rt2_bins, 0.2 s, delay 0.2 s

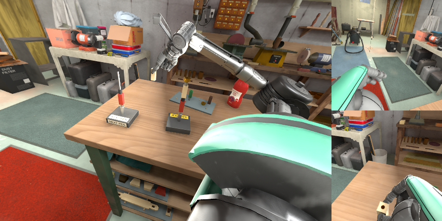R 493 -504 1152, 52 24 -82, 41 -91 -1, 7, tips 15 30 125, 16 61 126, 7 44 66, -10 41 59, -22 41 54. L 448 54 1235, 38 -65 -66, -91 -38 -15, 96, tips 15 12 123, 21 -106 124, 4 -106 125, -13 -107 122, -28 -104 102. Base. Head -52 30. Camera 109 -72 1320, 47 -68 -56, -78 -62 9

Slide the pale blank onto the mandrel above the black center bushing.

0 141 160 142 128 128 137 255 128 128 128 128 128 128 128 128 128 128 128 128 128 128 128 128 128 128 128 128 128 0 128 128 128 128 128 128 128 128 128 128 128 128 128 128 128 128 128 128 128 128
